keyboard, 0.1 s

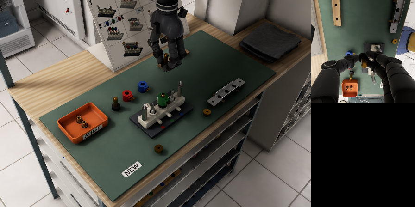R 54 627 791, 3 100 -4, 68 -5 -73, 16, tips 0 -22 176, 15 17 178, -15 17 178. Base. Camera 785, 3 72 69, 100 -4 0

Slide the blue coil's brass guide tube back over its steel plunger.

> d4 f2 s20 x15
